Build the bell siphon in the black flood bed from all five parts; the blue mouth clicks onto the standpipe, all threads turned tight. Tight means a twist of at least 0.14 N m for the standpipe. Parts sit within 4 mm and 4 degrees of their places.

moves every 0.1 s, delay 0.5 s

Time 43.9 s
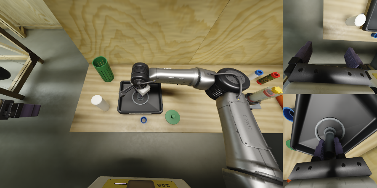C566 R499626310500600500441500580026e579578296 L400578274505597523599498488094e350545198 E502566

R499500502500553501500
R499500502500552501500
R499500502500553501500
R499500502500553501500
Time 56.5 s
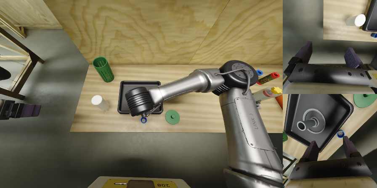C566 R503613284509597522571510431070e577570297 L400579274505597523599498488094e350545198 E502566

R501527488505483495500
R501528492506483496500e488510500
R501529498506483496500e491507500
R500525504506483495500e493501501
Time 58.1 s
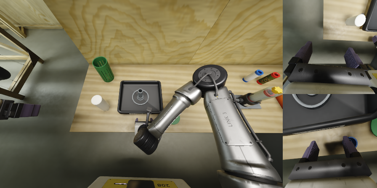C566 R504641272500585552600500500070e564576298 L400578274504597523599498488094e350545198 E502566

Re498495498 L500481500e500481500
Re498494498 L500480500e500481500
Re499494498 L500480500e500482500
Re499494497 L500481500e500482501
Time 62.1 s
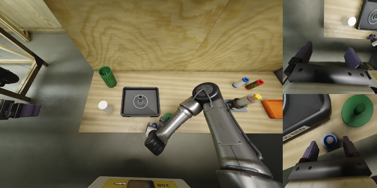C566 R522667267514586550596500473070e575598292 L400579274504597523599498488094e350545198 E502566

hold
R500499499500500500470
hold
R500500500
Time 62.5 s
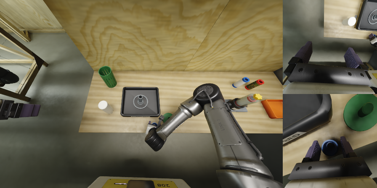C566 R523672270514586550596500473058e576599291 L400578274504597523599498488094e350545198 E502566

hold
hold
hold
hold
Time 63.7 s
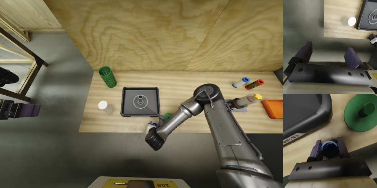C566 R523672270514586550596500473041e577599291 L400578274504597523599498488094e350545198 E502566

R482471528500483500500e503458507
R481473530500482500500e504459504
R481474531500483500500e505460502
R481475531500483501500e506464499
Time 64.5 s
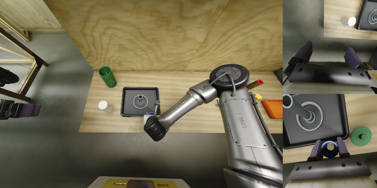C566 R515646284500586552600500500041e579574297 L400579274505597523599498488094e350546198 E502566

R486488521500483501500e503483496
R492500512501484500500
R496503505501489500500
hold
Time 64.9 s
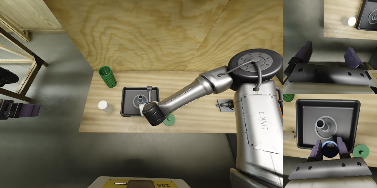C566 R506635298487586550597500526041e581558296 L400578274504597523599498488094e350545198 E502566

hold
hold
R497504505497501499500
R493508511494500498500
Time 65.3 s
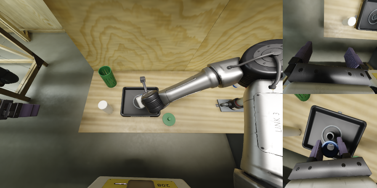C566 R501631306475585546588500548041e582550295 L400578274504597523599498488094e350546198 E502566

R492510513494500498500
R494510511496500498500
R497510506498500499500
R499510502e495504502
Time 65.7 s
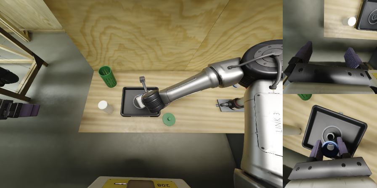C566 R501631306474586545587500549041e583550294 L400578274505597523599498488094e350546198 E502566

Re496505502
hold
hold
hold
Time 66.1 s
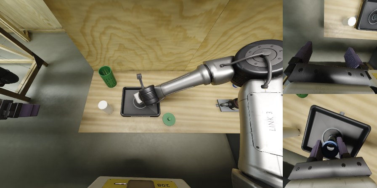C566 R498634311477589538587501549041e579551296 L400578274505597523599498488094e350546198 E502566

hold
R500505501
R500500500
R500500499
hold
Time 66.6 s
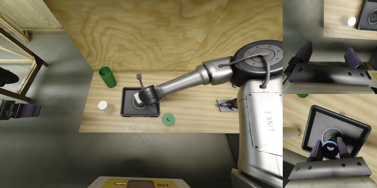C566 R498635311476589538587502549041e578551296 L400579274505597523599498488094e349545198 E502566

R501502500
hold
R501503500
hold
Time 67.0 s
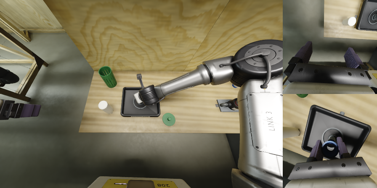C566 R498635311477590538587502549041e578551296 L400579274504597523599498488094e350545198 E502566

R501503501
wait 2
R501503502
R502503503
R503503503500501500500
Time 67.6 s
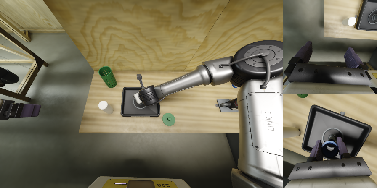C566 R498635310476589538587502549041e579551296 L400579274505597523599498488094e350545198 E502566

R503503502
R503502501
hold
R502503500
R501503499
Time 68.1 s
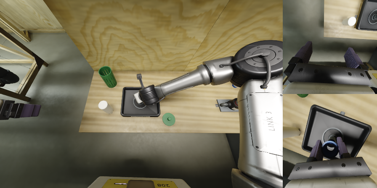C566 R498635311476590538587503549041e579551296 L400579274504597523599498488094e350545198 E502566

R500503499
R499503499
hold
R498503499
R497503499
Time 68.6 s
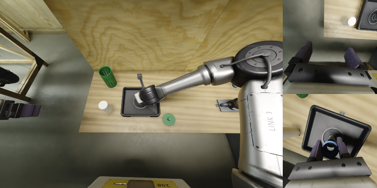C566 R498635311476589538587503549041e579552296 L399579274504597523599498488094e350545198 E502566

R497503500
hold
R496503501
R496503502
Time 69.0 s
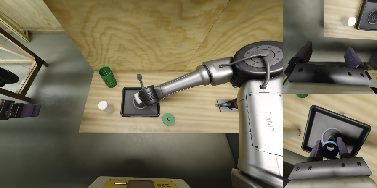C566 R498635311477589539587502549041e579552296 L400579274505597523599498488094e350545198 E502566

R497503502
R498502501
hold
R499503500
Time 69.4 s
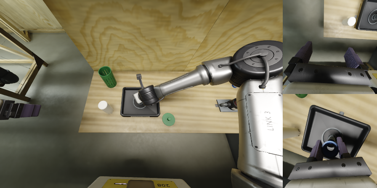C566 R498635311478590538588501548041e578552296 L400579274505597523599498488094e349545198 E502566

R501502500
R501503499
R502503499
R502503498
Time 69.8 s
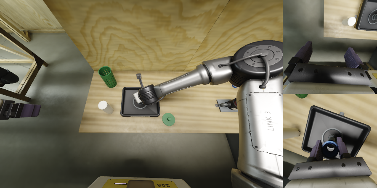C566 R498635311477590538587501548041e578551296 L400579274505597523599498488094e350545198 E502566

R503503497
R504503496
R502503499
R500503501
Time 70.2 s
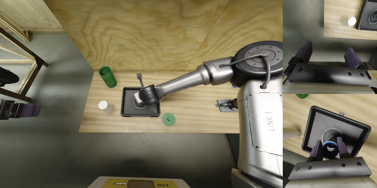C566 R498635311477589538587502549041e579552296 L400579274504597523599498488094e350545198 E502566

hold
R499503501
hold
R499504500
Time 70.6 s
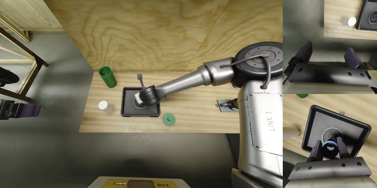C566 R499635310476589538587502549041e580552295 L399579274504597523599498488094e350545198 E502566

R500503500
hold
R500504500500501500500
hold
R499503499
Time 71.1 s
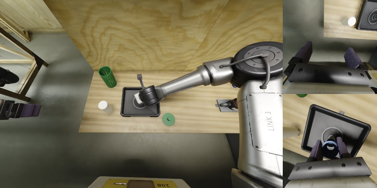C566 R498635310477590538587502549041e579552296 L400579274505597523599498488094e350545198 E502566

R499503500499500500500
R499503499
R498503499
R497503498
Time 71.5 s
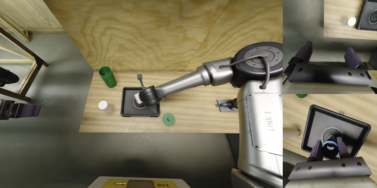C566 R499635310477589539588502548041e579552296 L400579274505597523599498488094e350545198 E502566

R496503499
R495503499
R495503498
R495503499
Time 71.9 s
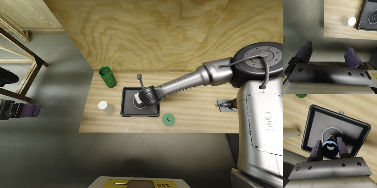C566 R498635310478589539588502548041e579552296 L400579274505597523599498488094e350545198 E502566

R495503500
R496503501
hold
R498503502
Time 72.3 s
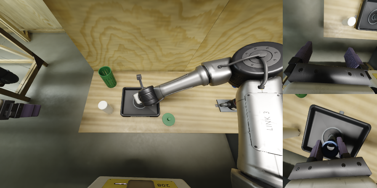C566 R498635310478590539588501547041e578553296 L400579274505597523599498488094e349545198 E502566

R499502503
hold
R501503503
R502503503
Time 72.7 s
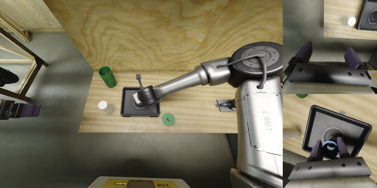C566 R497635310478590538588501547041e578553296 L400579274505597523599498488094e350545198 E502566

R503503503
R504503503
R505503503
R505503503
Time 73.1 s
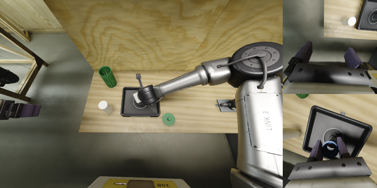C566 R497635311477590538588502548041e578553296 L400579274505597523599498488094e350545198 E502566

R505503501
hold
R504503499
R504503498
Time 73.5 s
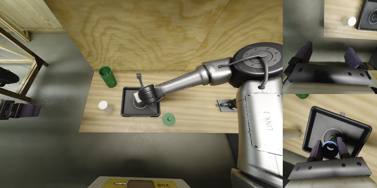C566 R498635311476589538588503548041e579553296 L399579274504597523599498488094e350545198 E502566

R502503499
hold
R499503501
hold
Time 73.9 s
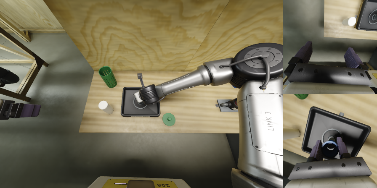C566 R498636312476589538588503548041e580553296 L399579274504597523599498488094e350545198 E502566

R500503500
R500503499
hold
hold
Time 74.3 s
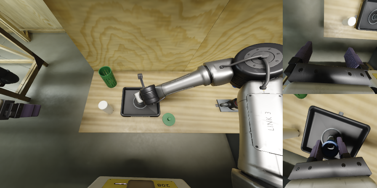C566 R499636311477589538588502548041e580553296 L400579274504597523599498488094e350545198 E502566

hold
R500503496
R500503493
R499503493
R498503495
R497503496
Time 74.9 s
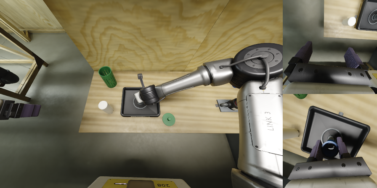C566 R499636312477589539588502548041e580553296 L400579274505597523599498488094e350545198 E502566

R497503497
R497503498
R496503499
hold
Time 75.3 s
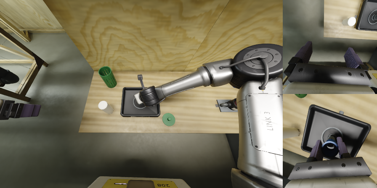C566 R499636310477589539588502548041e580554296 L400579274505597523599498488094e350545198 E502566

R497503499
R497503500
R497503501
R497503501
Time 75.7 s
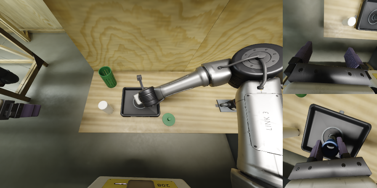C566 R498636310478589539588501547041e579554296 L400579274505597523599498488094e350545198 E502566

R497503502
hold
R499502501
R499502502
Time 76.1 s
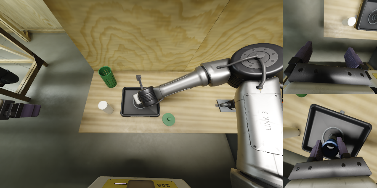C566 R497636310478590538588501548041e578554296 L400579274505597523599498488094e350545198 E502566

R500503502
R500503502
R501503503
R502503503
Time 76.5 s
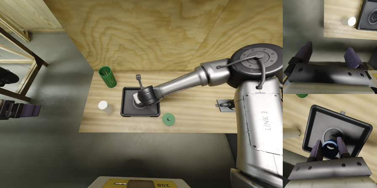C566 R497636310478590538588502548041e578554296 L400579274505597523599498488094e350545198 E502566

hold
R503502502
R503503503
R503503502
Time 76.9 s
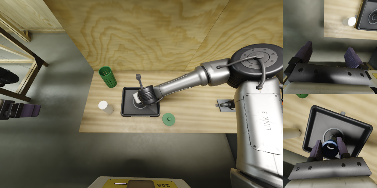C566 R497636311477590538588502548041e578554296 L400579274505597523599498488094e350545198 E502566

R503502501
R501500500
R500502500
R500503500
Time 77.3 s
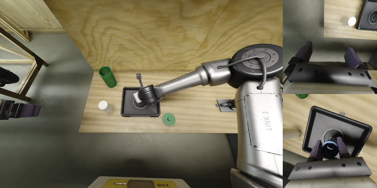C566 R497636311477590538588502548041e579554296 L400579274504597523599498488094e350545198 E502566

R500504500
R500504500
R501505500
R501504500
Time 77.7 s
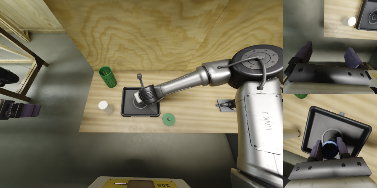C566 R498637312477590538588502548041e580554296 L399579274504597523599498488094e350545198 E502566

R500504500
R500504500
R500505500
R501506500500501499500
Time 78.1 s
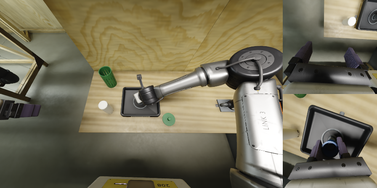C566 R498638312477590538588502548041e579556296 L400579274504597523599498488094e350545198 E502566

R501505500
R501504499499500499500
hold
hold
R500500499500500500500
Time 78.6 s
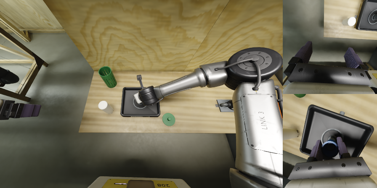C566 R498639312477589538588502548041e579557296 L400579274505597523599498488094e350545198 E502566

hold
hold
hold
hold
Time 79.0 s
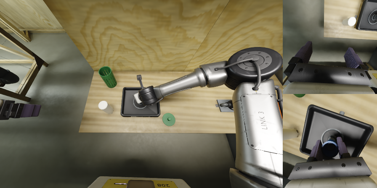C566 R498639312478590538588502547041e579557296 L400579274504597523599498488094e350545198 E502566

R500504500
R500508500500499500500
R500512500
R501515499
R501518499500499499500
R501522499499499499500
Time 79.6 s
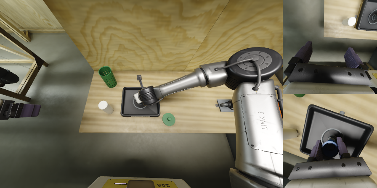C566 R498639312478590538588502548041e579557296 L400579274504597523599498488094e350545198 E502566

hold
hold
hold
R501512499
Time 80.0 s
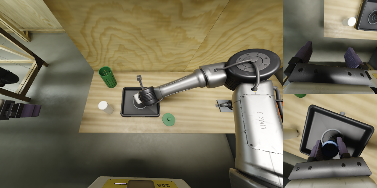C566 R498640312476589539587502549041e579558296 L400579274505597523599498488094e350545198 E502566

R501508499
R501505499e495497501
R500501500e495495501
R500500500e498498500 Le500501500
R500499500
hold
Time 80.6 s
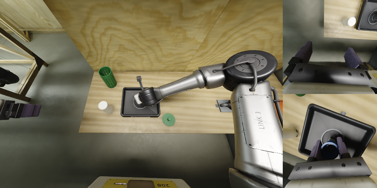C566 R497641312476589538587502550041e580559296 L400579274504597523599498488094e350545198 E502566

hold
hold
hold
R500499500500500499517
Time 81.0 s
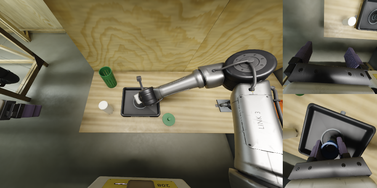C566 R497641312477590538587502549041e579558297 L400579274504597523599498488094e350545198 E502566

hold
hold
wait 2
R501500500500500500500
R502495498
